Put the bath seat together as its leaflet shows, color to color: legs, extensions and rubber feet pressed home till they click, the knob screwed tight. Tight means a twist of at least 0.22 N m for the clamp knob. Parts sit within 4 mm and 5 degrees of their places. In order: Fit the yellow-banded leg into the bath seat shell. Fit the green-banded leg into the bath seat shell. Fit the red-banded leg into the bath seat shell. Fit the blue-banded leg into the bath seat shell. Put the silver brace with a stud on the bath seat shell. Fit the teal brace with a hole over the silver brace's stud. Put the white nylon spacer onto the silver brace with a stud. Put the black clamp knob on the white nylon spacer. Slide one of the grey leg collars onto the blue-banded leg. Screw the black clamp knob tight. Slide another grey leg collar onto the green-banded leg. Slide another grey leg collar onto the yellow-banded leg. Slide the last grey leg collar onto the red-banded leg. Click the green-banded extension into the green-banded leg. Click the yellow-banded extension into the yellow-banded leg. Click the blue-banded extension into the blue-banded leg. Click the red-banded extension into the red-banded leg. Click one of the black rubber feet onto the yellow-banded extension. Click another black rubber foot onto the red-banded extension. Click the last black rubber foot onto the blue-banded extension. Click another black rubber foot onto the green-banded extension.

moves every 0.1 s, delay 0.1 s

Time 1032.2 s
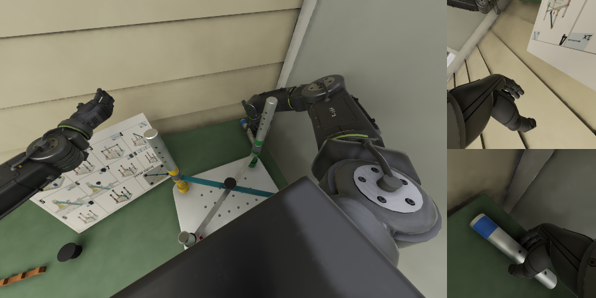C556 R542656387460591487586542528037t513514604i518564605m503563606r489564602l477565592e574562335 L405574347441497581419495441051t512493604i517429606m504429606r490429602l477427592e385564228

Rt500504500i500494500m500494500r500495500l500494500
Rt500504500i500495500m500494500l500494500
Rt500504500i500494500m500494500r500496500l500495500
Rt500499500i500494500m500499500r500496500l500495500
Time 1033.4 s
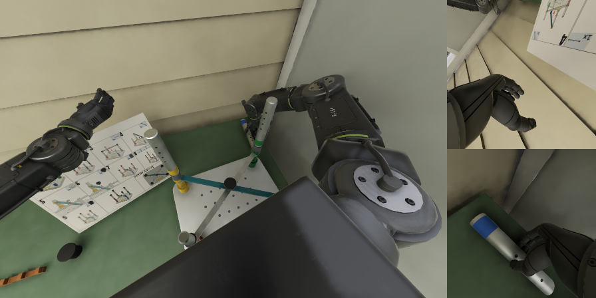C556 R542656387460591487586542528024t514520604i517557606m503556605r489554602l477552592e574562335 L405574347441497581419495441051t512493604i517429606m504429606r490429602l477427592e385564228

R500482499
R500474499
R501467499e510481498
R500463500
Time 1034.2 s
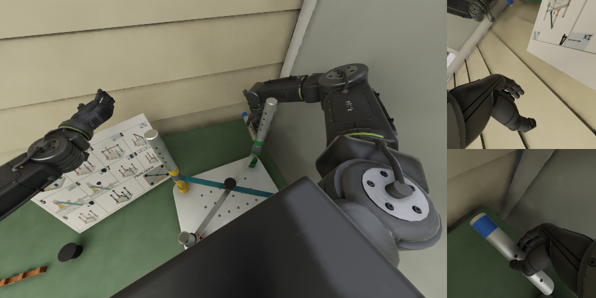C556 R542641387460591488586542528024t514520604i518556605m503556605r490554602l477552592e580554333 L405575347441497581419495441051t512493604i517429606m504429606r490429602l477427592e385565229

hold
hold
R495493498501496503500 L500495497501498496500
R490486498502491505500 L499490496502497491500
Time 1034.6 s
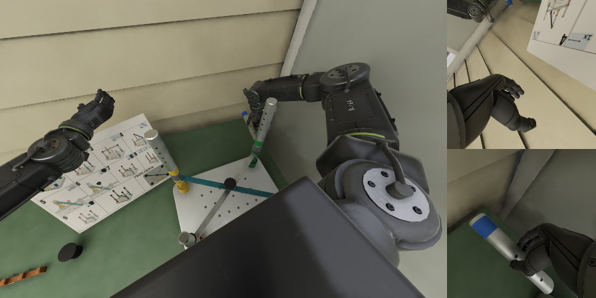C556 R542641387459591487586543528024t513520604i518556605m503556606r489555602l477552592e580554333 L405575346441497581419496441051t512493604i517429606m504429606r490429602l477427592e385565228

R479473497503486509500 L498481494503495485500
R469461497504482511500 L497472492503494481500
R461452496505479512500 L497465490503493478500
R455446496506477512500 L496461489503493476500
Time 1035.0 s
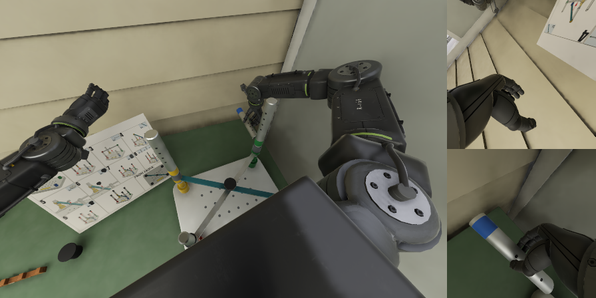C556 R534631387453587483575549544024t513520604i518556605m503556606r489555602l477552592e584551332 L405568345437506577424512437051t512493604i517429606m504429606r490429602l477427592e384563227

R453443496507477512500e502483498 L496459489502493475500
R451441496508477512500e499483500 L495458489502494474500
R450440496509478512500e496481501 L495457488501495474500
R450439495510478512500 L494459488501497475500
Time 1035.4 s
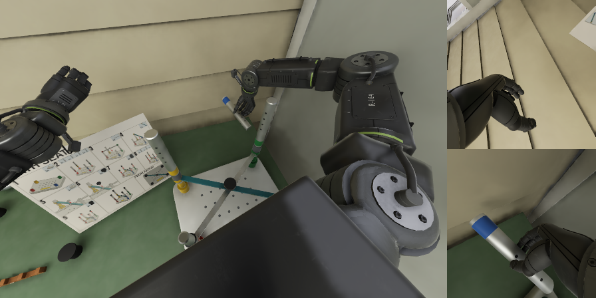C556 R519613386447582478556553564024t513520604i518556605m503556606r489555602l477552592e585545331 L403556342435522573434532432051t512493604i517429606m504429606r490429602l477427592e383558226

R450439495510478511500 L496466490501498478500
R450439495511478511500 L497475492501499483500
R450440495511478511500 L498484495500499489500
R450440495512478511500 L499492497500500494500
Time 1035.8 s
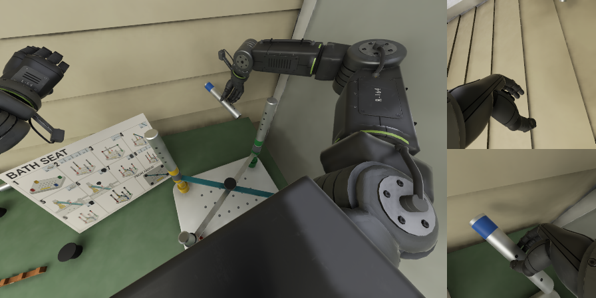C556 R501593384443578473529549582024t513520604i518556605m503556606r489555602l477552592e582541332 L402547339440535572444546431051t512493604i517429606m504429606r490429602l477427592e383554225

R451441495513478510500
R452441495514479510500e481484505
R454445495515480510500
R458449495515481509500
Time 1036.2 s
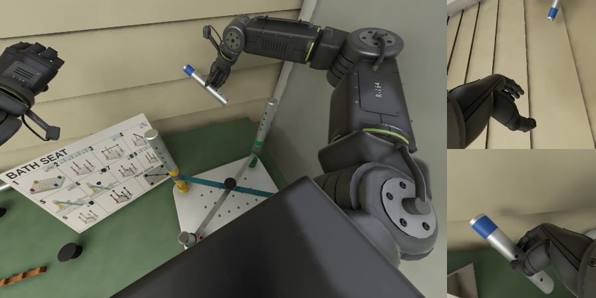C556 R486575383442576472505538592024t513520604i518556605m503556606r489555602l477552592e577536334 L402546339441536572445547431051t512493604i517429606m504429606r490429602l477427592e383553225

R467460495513484508500
R477471496511487506500
R488483498507492504500
hold
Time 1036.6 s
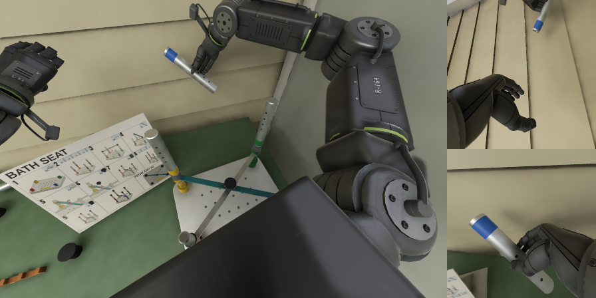C556 R479566382441576472491528596024t513520604i518556605m503556606r489555602l477552592e574534335 L402546339441536572444547431051t512493604i517429606m504429606r490429602l477427592e383553225

hold
hold
R500499498501500501500
hold
hold
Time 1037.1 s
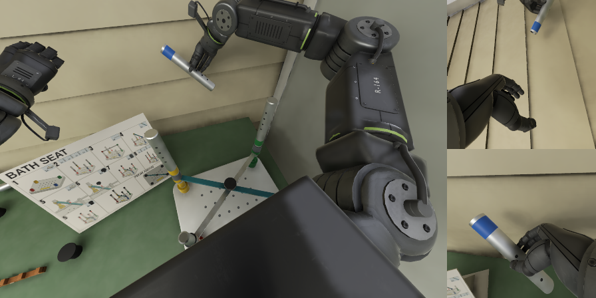C556 R479566382441576472489527596024t513520604i518556605m503556606r489555602l477552592e574534335 L402546339441536572444547431051t512493604i517429606m504429606r490429602l477427592e383553224

R501499499500500500500
hold
hold
R500499499
hold
hold
L500500499
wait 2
B500503499
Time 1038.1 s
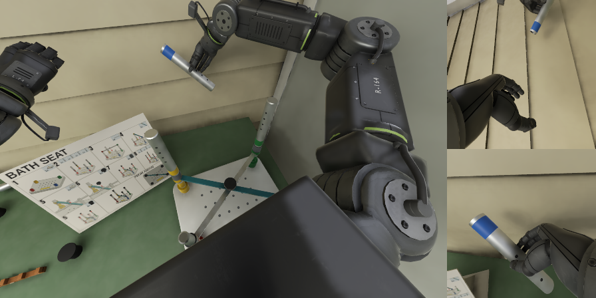C556 R479566382440575473489526596024t513520604i518556605m503556606r489555602l477552592e574534335 L402547339441536572444547431051t512493604i517429606m504429606r490429602l477427592e383553224

B499513496
B498526492
B498540489
B498551486
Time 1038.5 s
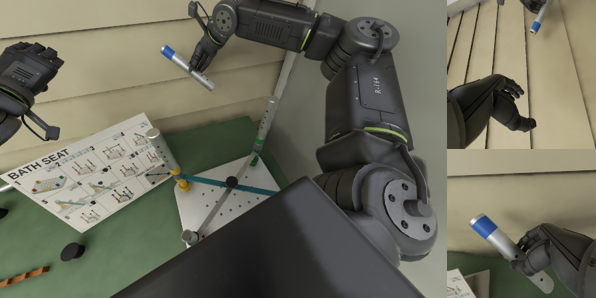C556 R478566382440575472489527596024t513520604i518556605m503556606r489555602l477552592e570534332 L401546339441536572444546431051t512493604i517429606m504429606r490429602l477427592e379553222

Rt500529489m501490496r501496499 B497559483
B497563481
B497564481
B497561483
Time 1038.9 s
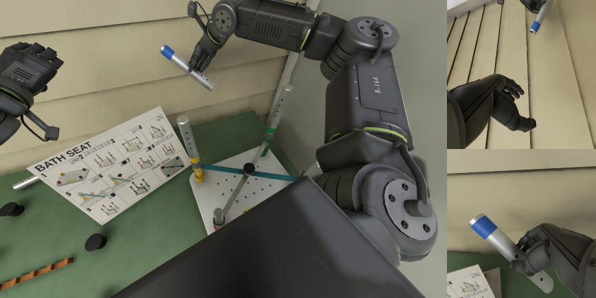C556 R478566382440576473489526596024t513520604i518556605m504556606r490555602l477552592e572534333 L402547339441536572444547431051t512493604i517429606m504429606r490429602l477427592e380553224

B497554485
B498545487
B498532490
B499518495
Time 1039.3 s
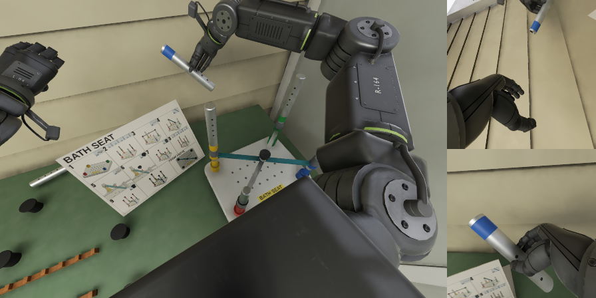C555 R479565383441576473489526596024t513520604i518556605m504556606r490555602l477552592e574534335 L402547339441536572445547431051t512493604i517429606m504429606r490429602l477427592e383553225

B501509498
B505512497
B510523493
B516536490
